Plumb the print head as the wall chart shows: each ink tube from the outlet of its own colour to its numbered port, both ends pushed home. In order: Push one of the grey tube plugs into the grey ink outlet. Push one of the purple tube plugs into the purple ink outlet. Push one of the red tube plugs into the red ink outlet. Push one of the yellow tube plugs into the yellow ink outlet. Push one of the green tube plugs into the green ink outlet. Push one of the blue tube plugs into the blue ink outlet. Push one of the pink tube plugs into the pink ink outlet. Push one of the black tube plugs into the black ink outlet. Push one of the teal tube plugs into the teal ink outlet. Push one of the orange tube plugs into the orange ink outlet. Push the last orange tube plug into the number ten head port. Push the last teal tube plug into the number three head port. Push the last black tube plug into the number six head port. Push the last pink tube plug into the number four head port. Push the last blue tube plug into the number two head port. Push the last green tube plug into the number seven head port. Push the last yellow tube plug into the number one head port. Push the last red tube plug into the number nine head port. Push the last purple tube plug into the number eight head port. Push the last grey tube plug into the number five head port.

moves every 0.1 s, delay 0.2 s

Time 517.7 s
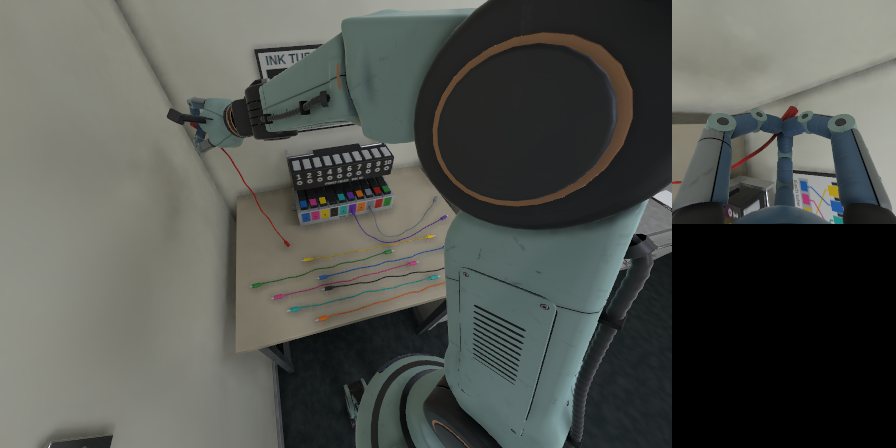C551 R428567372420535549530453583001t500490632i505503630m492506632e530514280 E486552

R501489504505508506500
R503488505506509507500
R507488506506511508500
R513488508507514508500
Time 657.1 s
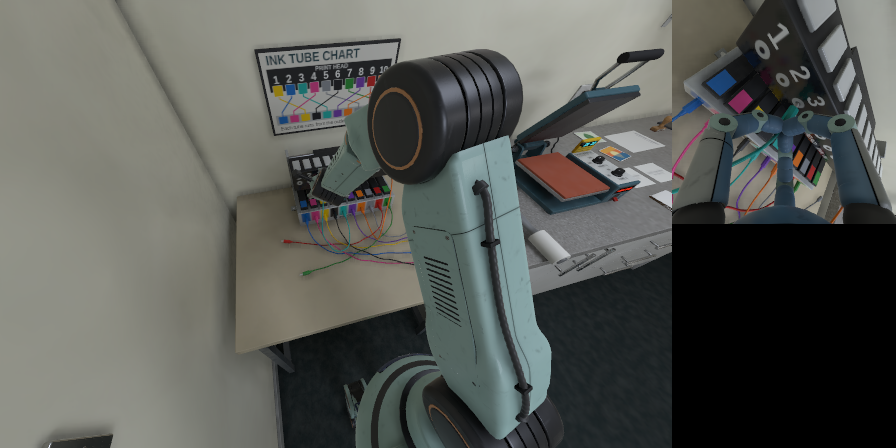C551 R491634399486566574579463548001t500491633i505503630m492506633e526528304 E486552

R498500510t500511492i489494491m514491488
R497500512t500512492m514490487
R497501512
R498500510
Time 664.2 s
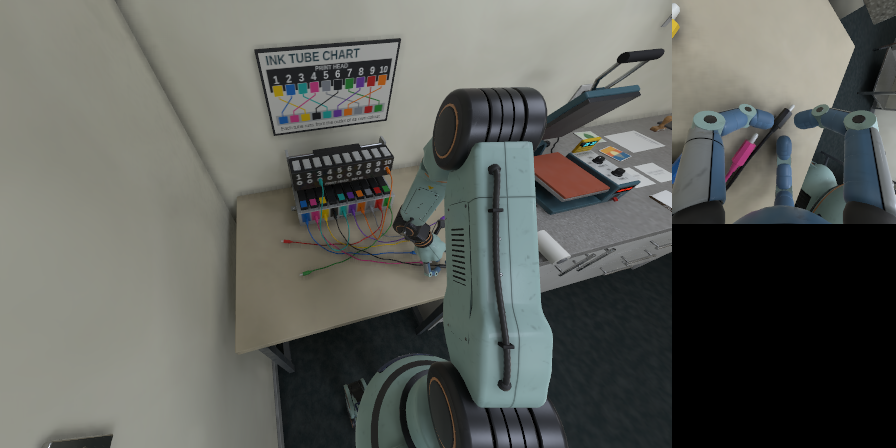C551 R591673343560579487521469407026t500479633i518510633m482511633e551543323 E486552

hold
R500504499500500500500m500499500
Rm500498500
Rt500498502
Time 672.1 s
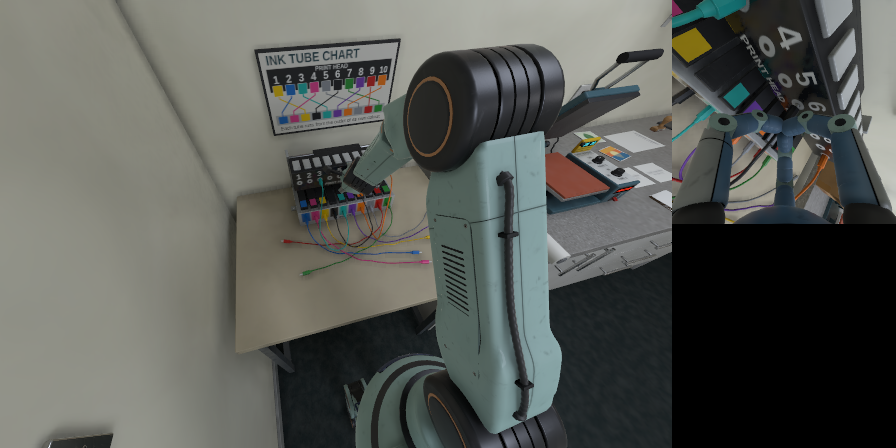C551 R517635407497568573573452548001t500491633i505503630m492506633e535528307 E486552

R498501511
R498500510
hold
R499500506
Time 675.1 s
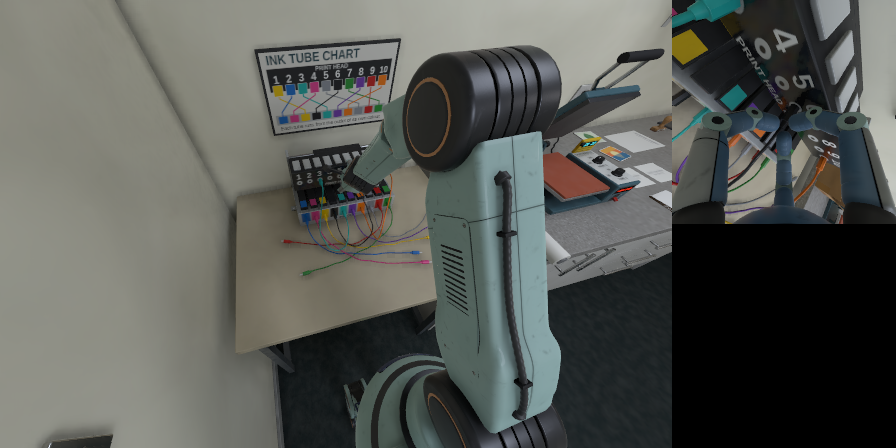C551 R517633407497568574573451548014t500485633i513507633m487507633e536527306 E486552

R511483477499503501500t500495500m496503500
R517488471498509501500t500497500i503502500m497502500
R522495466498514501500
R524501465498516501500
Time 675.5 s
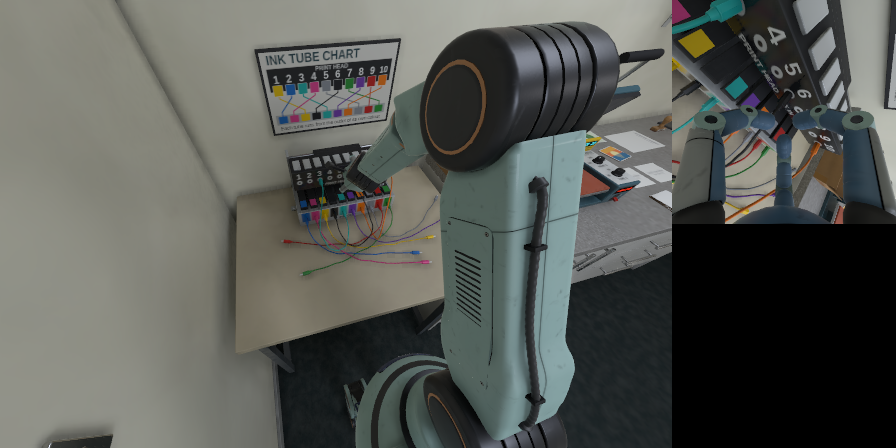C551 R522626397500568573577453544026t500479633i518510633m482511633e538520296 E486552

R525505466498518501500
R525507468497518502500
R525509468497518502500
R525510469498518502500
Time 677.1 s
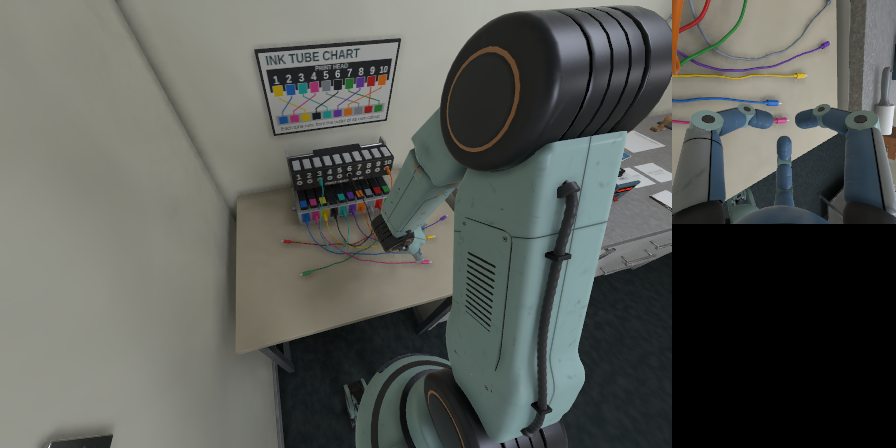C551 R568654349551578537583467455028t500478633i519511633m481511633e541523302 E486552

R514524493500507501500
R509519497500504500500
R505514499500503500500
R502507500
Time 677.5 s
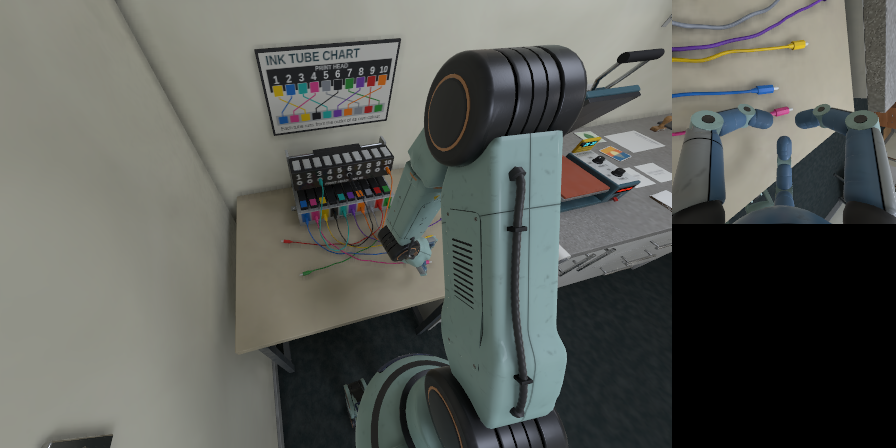C551 R574665346554579531577469444028t500478633i519511633m481511633e542531312 E486552

R501502500
hold
hold
R500501500
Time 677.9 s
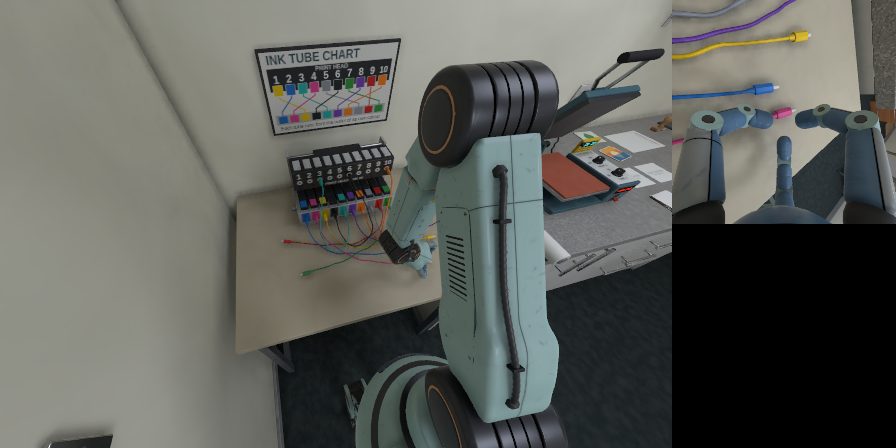C551 R575666346554579530576469443028t500478633i519511633m481511633e542532313 E486552

hold
R500500500
hold
R501500501t500502500i499500500m501499500
R504504504t500501500i499499500
R507509506t500501500
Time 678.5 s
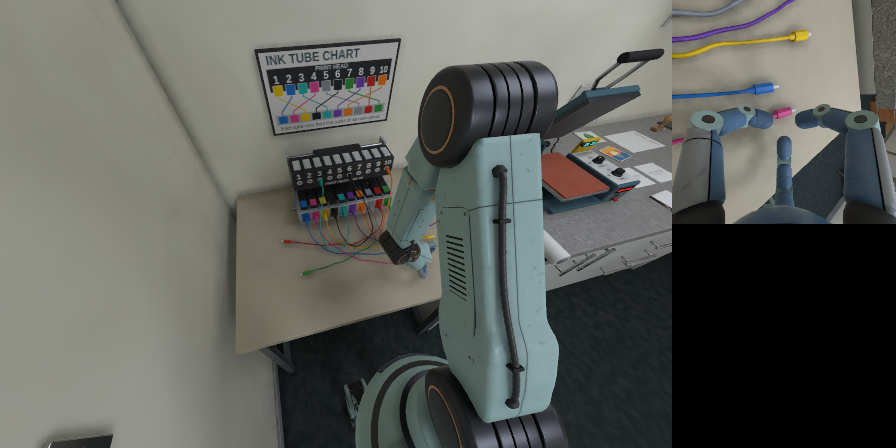C551 R575667346554579530577469444028t500478633i519511633m481511633e542532314 E486552

R507512506
R505512504500501500500
R503511502
R501510501
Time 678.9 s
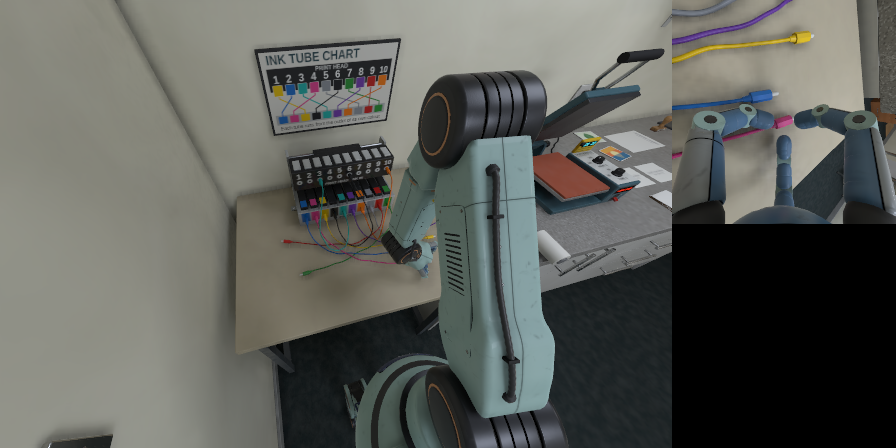C551 R577671348554579529576469443026t500479633i518510633m482510633e543537318 E486552

R500507500
R500505499
R500505499
hold
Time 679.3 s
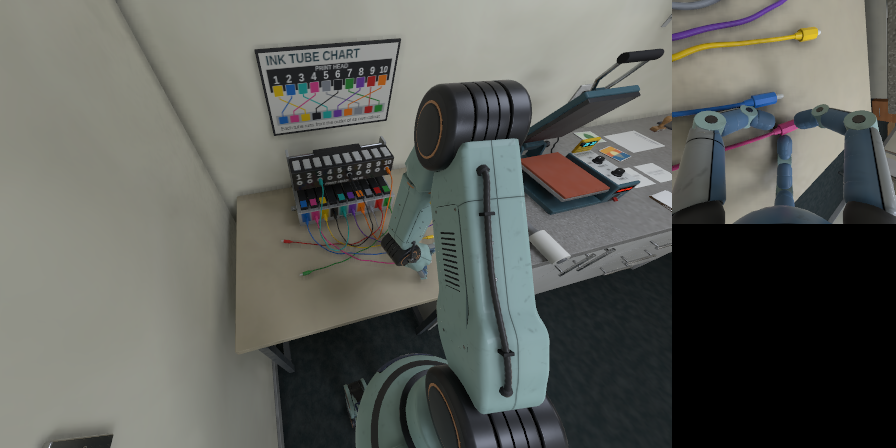C551 R578674349554579530576470443024t500481632i518510633m483511633e544539320 E486552

Rm499498500
Rt500498502
Rt500503501i496498500m503496500
Rt500504501
Ri496498500
Rt500504501i495498500m503496501
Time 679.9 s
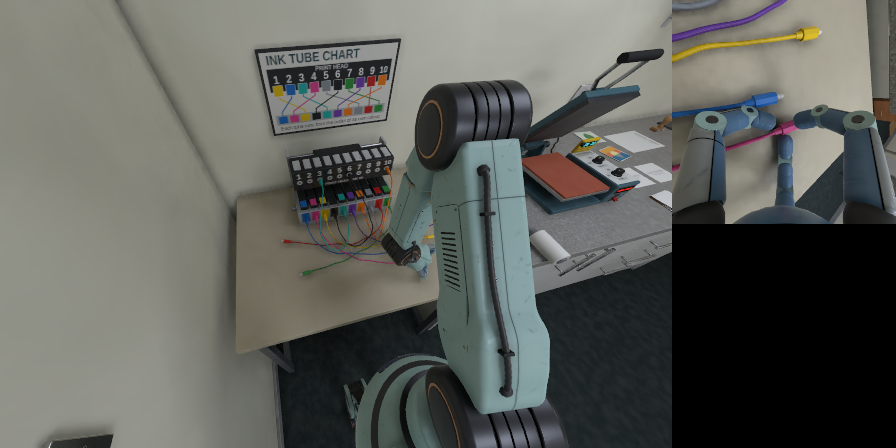C551 R577674349554579530576470443019t500483632i516509633m486510632e544539320 E486552

Rt500503501i496498500m503496501
Rt500504500i496497500m503496500
Rt500504500i496497500m499499500
Rt500499500i496497500
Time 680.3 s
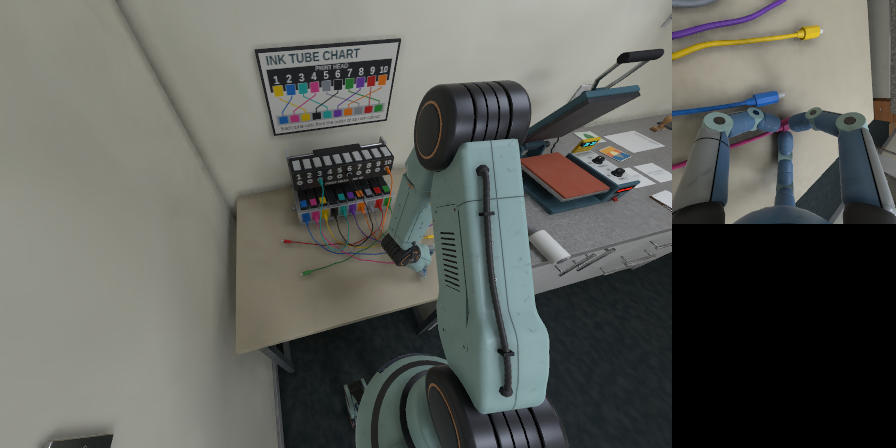C551 R577674349554579530576470443010t500488632i511507633m490508633e544539320 E486552

Rt500501499i497498498m502497498
Rt500503498i495497496m505495497
R501503500
hold
Ri496498498m505495496
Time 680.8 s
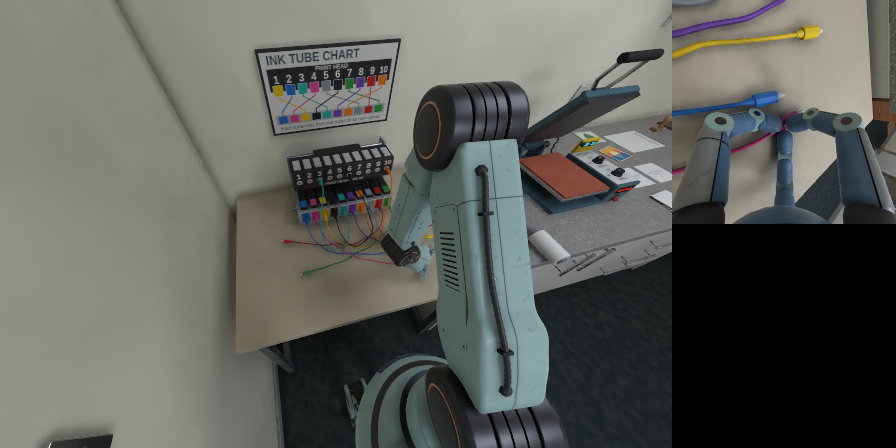C551 R577674349554579530576469443006t500488632i509505631m490507632e543539320 E486552

Rt500504497i496498498m506495496
hold
R501502500t500505497i495497498m507494495
R501500500
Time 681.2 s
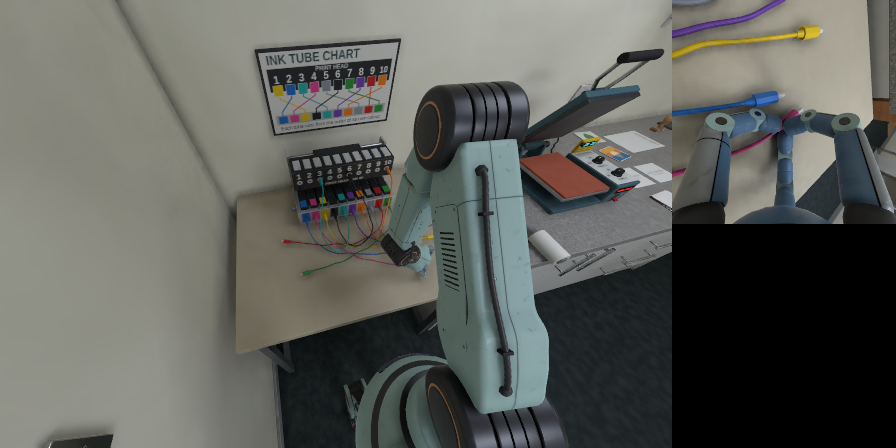C551 R577674349554579530576469443005t500489632i508504630m491507632e543539320 E486552

R501496500t500503498i498499500m504496497
R501492500
R500489500t500504498i498500500m504496497
R500486500t500505497i498499499m505496496
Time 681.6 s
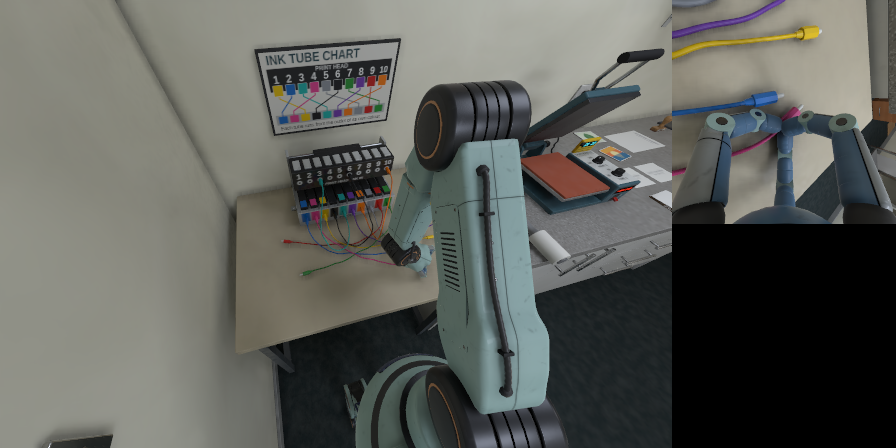C551 R578673348554579530576469443002t500489632i506503629m492506632e544538319 E486552

R500483500i497499499
R500483500t500506496i496498498m507495495
R500485500i496498497m507494495
R500491500t500507496i495497497m508493494
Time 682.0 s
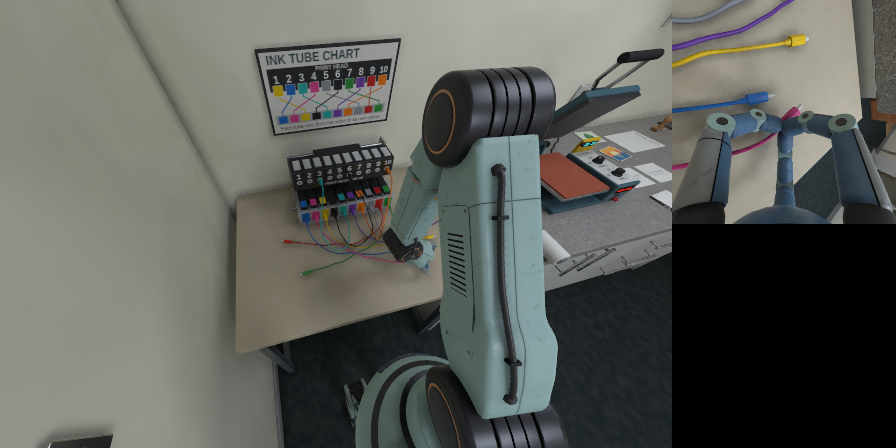C551 R578666348554579530576469443002t500489633i505503630m492506632e544532313 E486552

Rt500508495i494497496m509493493
hold
hold
R498491501
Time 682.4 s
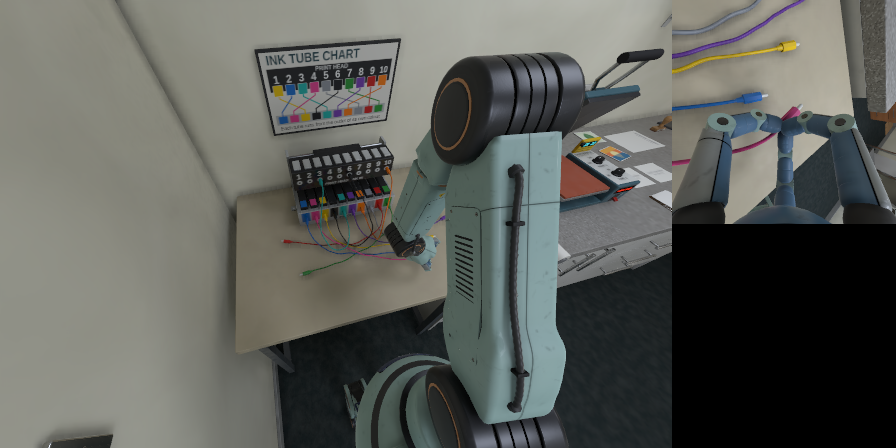C551 R578663348554579530576469443001t500490633i505502630m492507632e544530311 E486552

R495481503500498500500
R488474507499494500500
R482472511498491499500
R477472514498487498500
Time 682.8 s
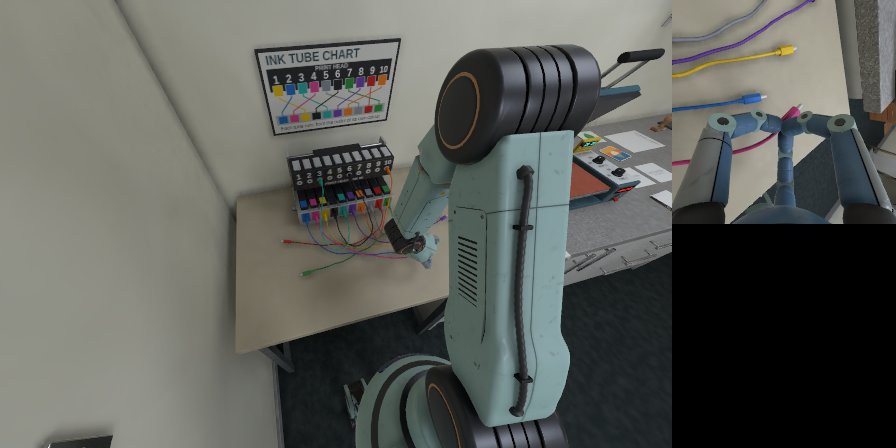C551 R576658349554579531577469445001t500490633i505502630m492507632e544525305 E486552

R474472516498484497500
R472474516498483497500t500509494i493496495m510492492
R471476517498482498500t500508494i494497495
R470477518498482498500
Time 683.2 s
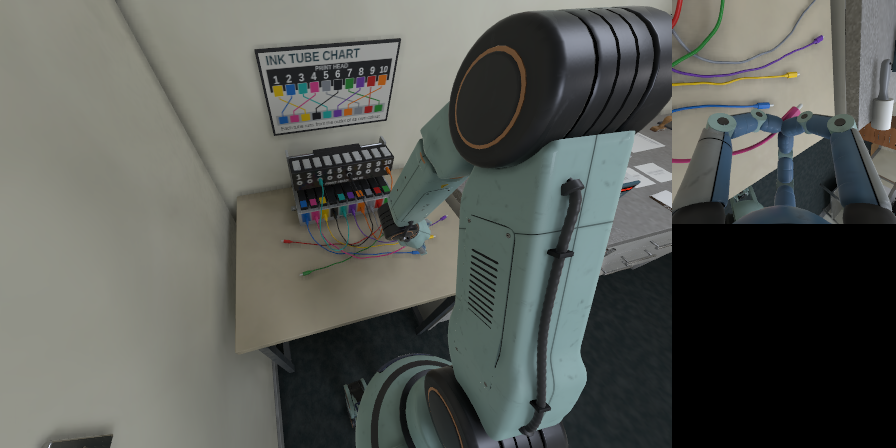C551 R565645356549578539586464463001t500490633i505502630m492507632e542518294 E486552

R469478518498482497500t500509494i493496495m511492492
R468481518498482497500i494497495m510492492
R467483519499482497500
R466486520499482497500i493496495
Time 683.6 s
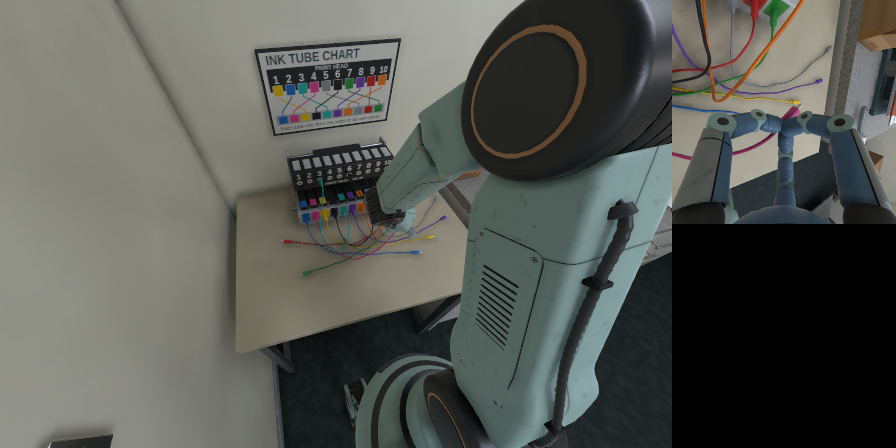C551 R550635365539578550591459492001t500490633i505502630m493507633e540515288 E486552

R466488520499482497500
R465492520500482497500
R464495520500482497500
R463498520500482497500m511491491
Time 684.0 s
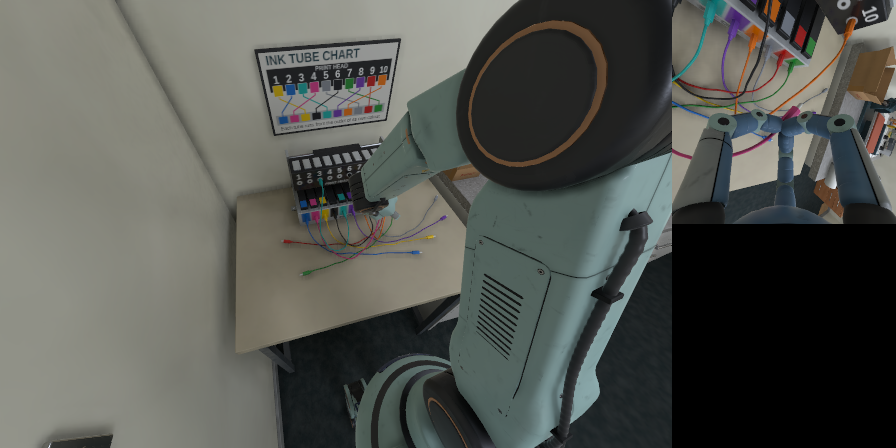C551 R534629374528577558588455517001t500490633i505502630m493507633e538515287 E486552

R463501520500482497500t500510493i491495493m512490490
R464504521501482497500t500511492i490495492m513490489
R465506521501482497500t500512491i489494491m514489488
R468507521501484497500
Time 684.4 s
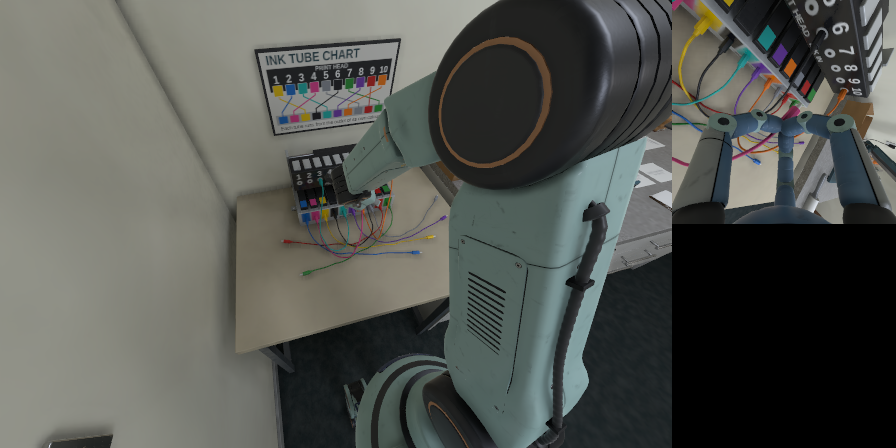C551 R518630383516575564577450540001t500490633i505502630m493507633e533518292 E486552

R471506521501486498500
R475506521501489499500
R480506520501493499500
R487505517500496500500
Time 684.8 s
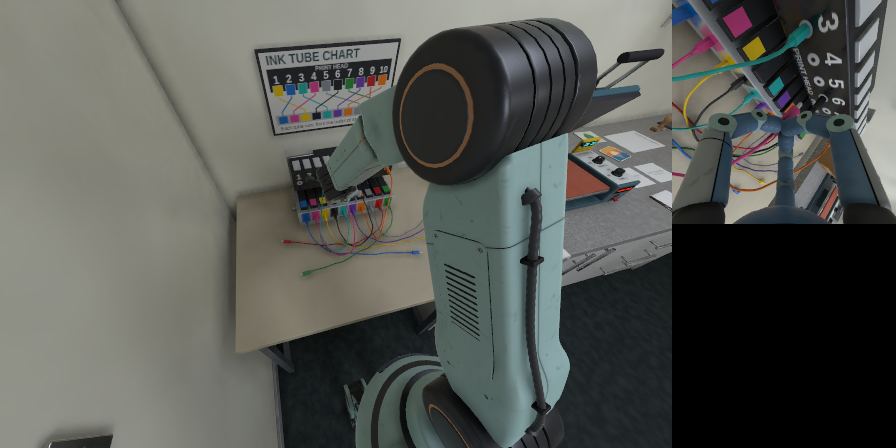C551 R505632392505574567565447554001t500490633i504502631m493507633e529523298 E486552

R493504513t500509494i493496495m510491492
R498502508
Ri493496494
Rm511491491
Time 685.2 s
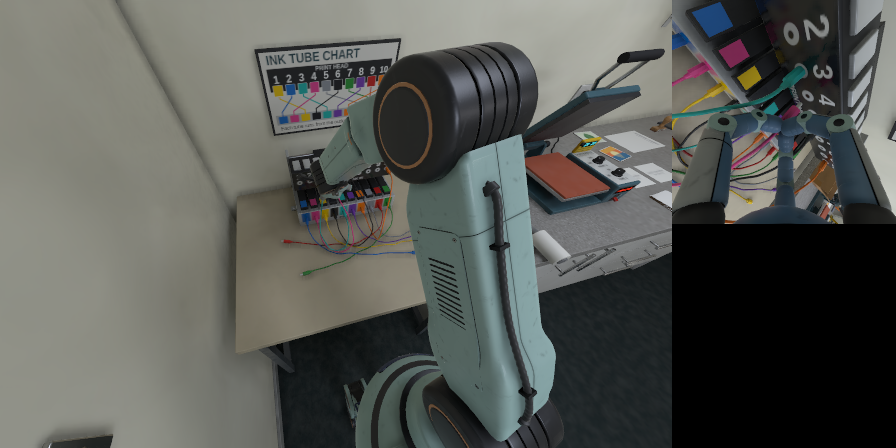C551 R501634398503574567563447556001t500490634i505502631m493507633e527527303 E486552

hold
hold
R500500502502501500500
R499501503504502501500
R498501503503502501500
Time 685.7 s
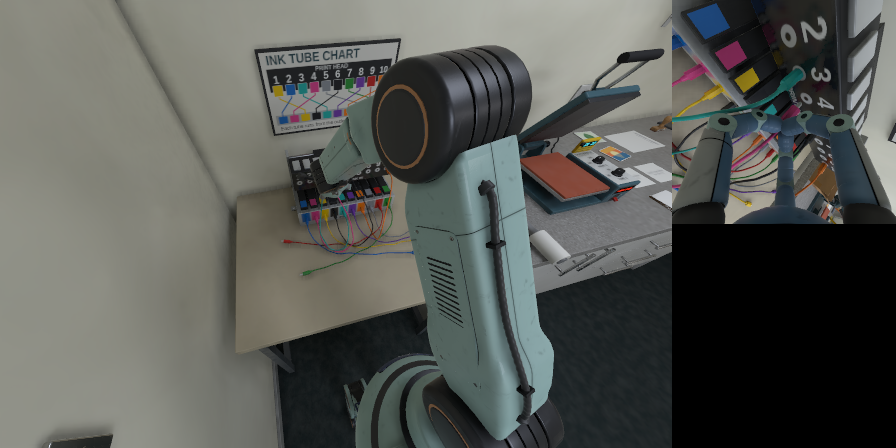C551 R501634399503573568564446555001t500490634i505502631m493507633e527527303 E486552

R499500504
R499500505
R499500506
R498500507
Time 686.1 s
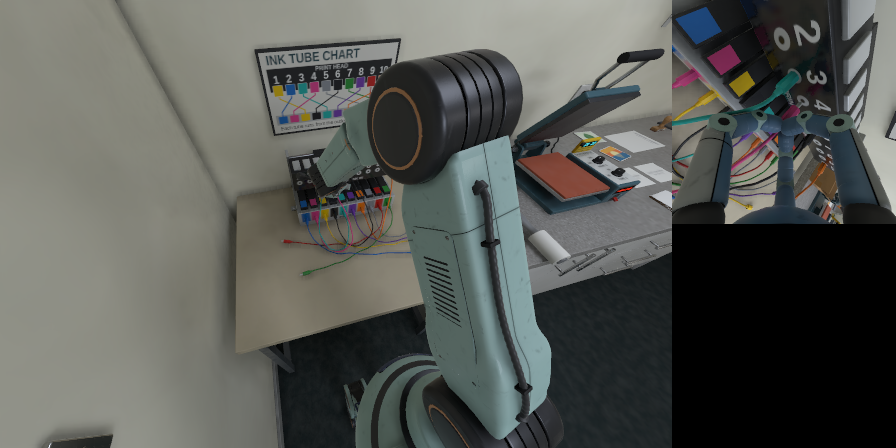C551 R500634400504572570565445553001t500490634i505502631m493507633e526528304 E486552

R498500508t500510493i492496493m511491490
R498500510t500511492i491495492m513490489
R497500511t500512491i489494491m514490488
R497500512t500513491m515489487
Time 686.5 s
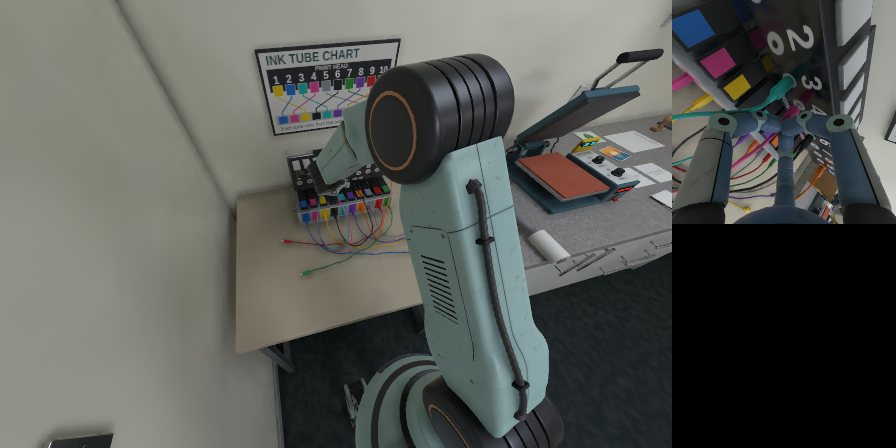C551 R500634403504572569565446553001t500490633i504502631m493507633e525529306 E486552

R498501511i489494491
R498500509
hold
R499500506
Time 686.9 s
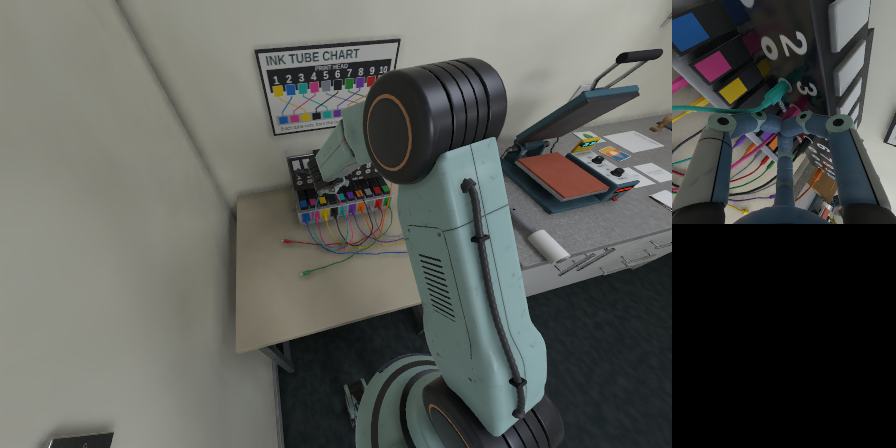C551 R499634404504572569565446553001t500489633i504502630m492506633e525530307 E486552

R500500502
R501500500
R501500499
R501500499
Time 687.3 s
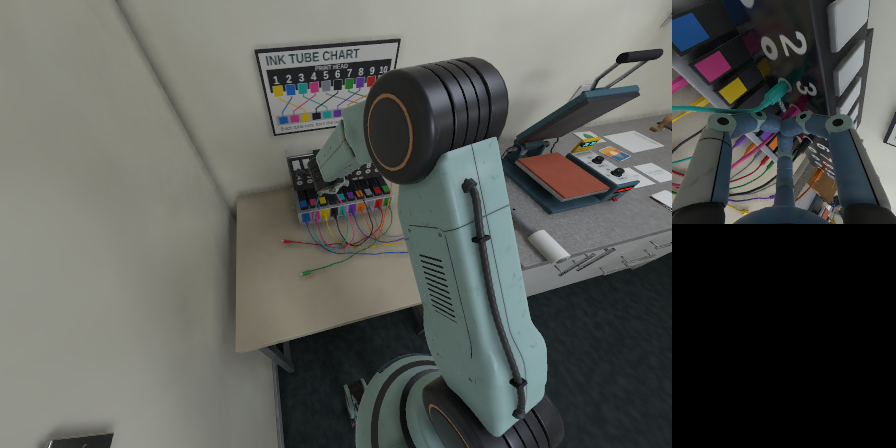C551 R499634403504572570565445553000t500490634i504502631m492506634e526529305 E486552

R501500499
hold
hold
hold
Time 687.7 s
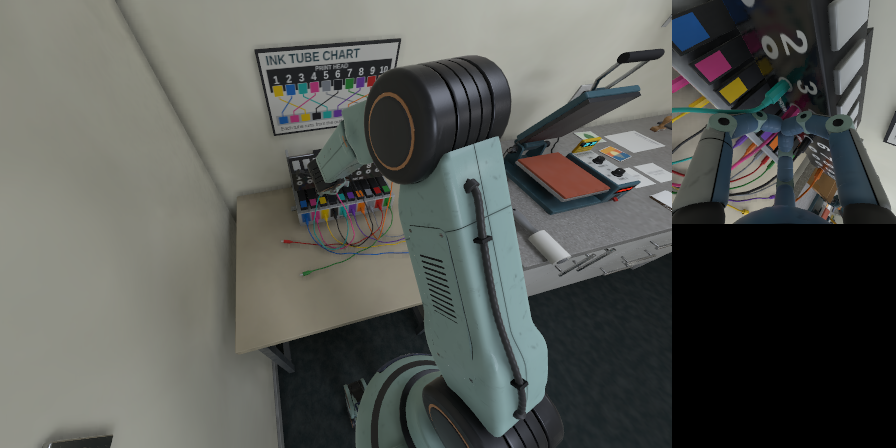C551 R499634403504572570565445553000t500490634i504502631m493507634e526529305 E486552

Rt500512491i490495491m513490487
Rt500505495i497499496m506494493
Rt500498498i505504500m498499497
Rt500495499i508505502m494501499
Rt500495500m494501500
Rt500495501i505503502
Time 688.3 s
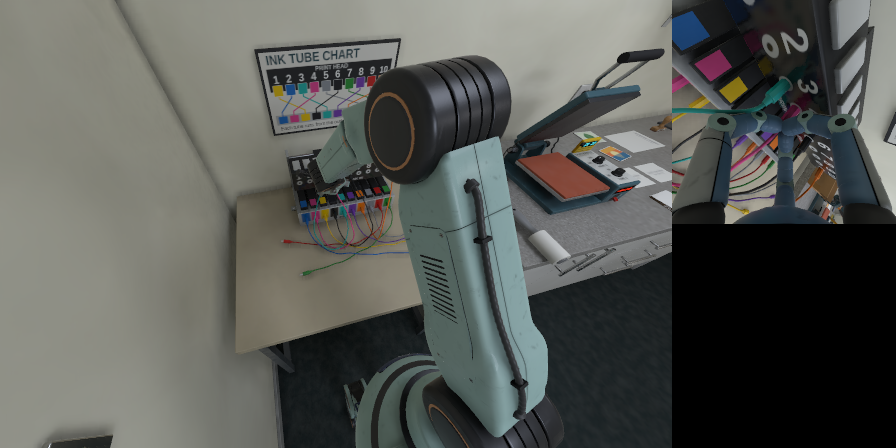C551 R500634403504572570565445553007t500488632i509505631m490506632e526529305 E486552

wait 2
Rt500498500
hold
Rt500499500
Rm501500500
hold
